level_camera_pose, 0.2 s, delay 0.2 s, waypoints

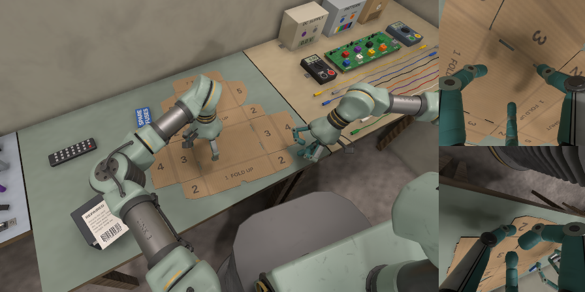R 270 728 422, -44 88 -16, -83 -47 -30, 9, tips 0 0 147, 16 9 109, -16 9 108. L -34 711 440, 0 100 0, -100 0 8, 88, tips 0 53 147, 45 -26 147, -45 -26 147. Base. Camera 763, 1 85 52, 100 -1 0
R568682355456588484417453470009t500500500i500500500m500500500 L491678360500600500400500508088t500500500i500500500m500500500 B500500500

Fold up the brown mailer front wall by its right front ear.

R568682356456588484417453470010t500499500 L491689360500600500400500508089t500501500i501501500m499501500 B501500500
